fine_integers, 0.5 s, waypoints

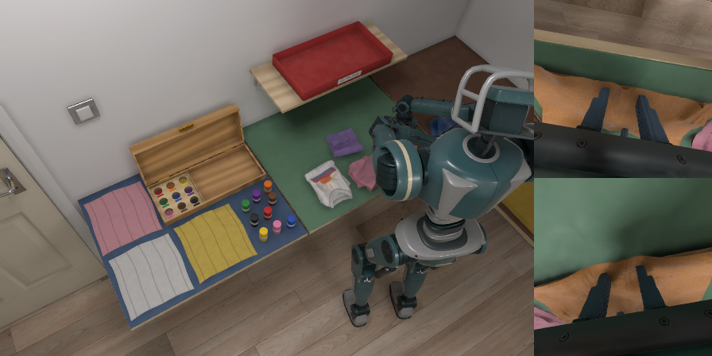R 465 -79 16, -28 -9 -95, 30 -95 0, 35. L 370 -107 17, 36 11 -92, -29 96 0, 36. Base. Camera -598 735 1570, 53 -10 -84, -17 -99 2
46548,-7879,1579,30258,4686,-4604,3547,37020,-10714,1657,-3987,27257,786,3644,0,0,0

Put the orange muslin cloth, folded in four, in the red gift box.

46480,-7983,1282,30272,4692,-4692,2902,36955,-10585,1356,-3995,27315,794,3091,-8,7,1
